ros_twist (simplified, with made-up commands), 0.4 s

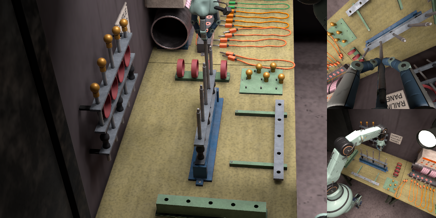R 520 -231 378, 0 0 -100, 87 50 0, 5, tips 0 -10 146, 9 5 146, -10 6 146. Base. Camera 322 1302 1319, 18 -76 -63, -98 -17 -8

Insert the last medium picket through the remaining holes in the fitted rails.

twist: {linear: {x: 0.003, y: -0.006, z: -0.032}, angular: {x: 0.00, y: 0.00, z: 0.00}}
gripper: {position: 0.022}
thumb: {thumb_x: 0.000, thumb_y: 0.000, thumb_z: 0.000}
index: {index_x: 0.000, index_y: 0.000, index_z: 0.000}
middle: {middle_x: 0.000, middle_y: 0.004, middle_z: 0.000}
cmd_vel: {linear: {x: 0.000, y: 0.000}, angular: {z: 0.000}}
